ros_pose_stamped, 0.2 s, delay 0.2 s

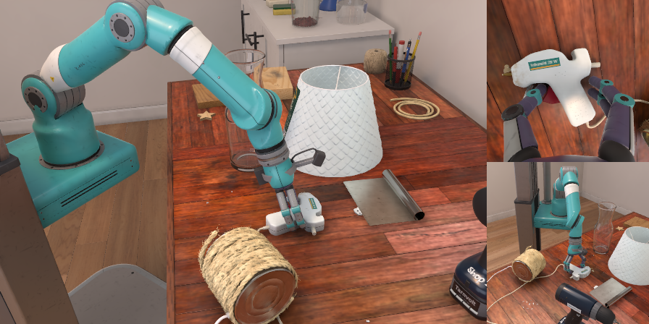R 187 -532 21, 7 -32 -94, -81 -57 13, 59, tips 0 -38 122, 10 36 123, -10 35 123. Camera -403 -881 573, 66 53 -53, 60 -80 -5
pose: {position: {x: 0.1871, y: -0.5325, z: 0.0215}, orientation: {x: 0.880, y: -0.444, z: 0.106, w: 0.128}}
gripper: {position: 0.0590}
thumb: {thumb_x: 0.0000, thumb_y: -0.0379, thumb_z: 0.1221}
index: {index_x: 0.0097, index_y: 0.0356, index_z: 0.1229}
middle: {middle_x: -0.0097, middle_y: 0.0355, middle_z: 0.1230}

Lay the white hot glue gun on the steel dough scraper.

pose: {position: {x: 0.1859, y: -0.5320, z: 0.0364}, orientation: {x: 0.888, y: -0.429, z: 0.108, w: 0.126}}
gripper: {position: 0.0571}
thumb: {thumb_x: 0.0000, thumb_y: -0.0360, thumb_z: 0.1221}
index: {index_x: 0.0097, index_y: 0.0354, index_z: 0.1230}
middle: {middle_x: -0.0097, middle_y: 0.0354, middle_z: 0.1230}
